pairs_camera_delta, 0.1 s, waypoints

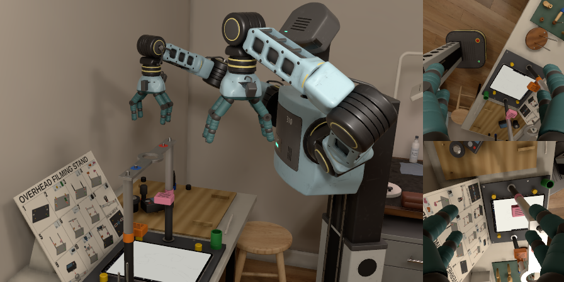R -190 -76 1627, -4 96 29, 93 14 -35, 82, tips 19 -49 131, 19 49 131, -19 50 131, -19 -49 131. L 58 -15 1106, -3 95 30, -98 2 -19, 112, tips 19 66 131, 19 -66 131, -19 -66 131, -19 66 131. Base. Camera 820, 4 -96 -29

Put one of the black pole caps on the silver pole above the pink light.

R: position x=+0 y=+0 z=+1 rotation rx=+0.3 ry=+0.0 rz=+0.1 grip=-1 thumb thumb_x=+0 thumb_y=+0 thumb_z=+0 index index_x=+0 index_y=+0 index_z=+0 middle middle_x=+0 middle_y=+1 middle_z=+0 ring ring_x=+0 ring_y=-1 ring_z=+0 | L: position x=+0 y=-1 z=+2 rotation rx=-0.2 ry=+0.5 rz=+0.2 | base forward=+2 left=-83 turn_left=+2.5
